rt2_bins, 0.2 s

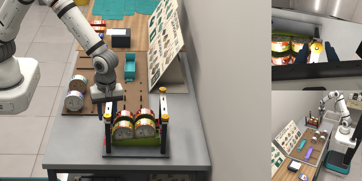R 517 -269 188, 0 0 -100, -97 -24 0, 40. Base. Camera 616 -1439 1044, 0 84 -54, 100 0 1

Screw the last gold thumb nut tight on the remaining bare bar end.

0 128 128 128 128 128 202 201 128 128 128
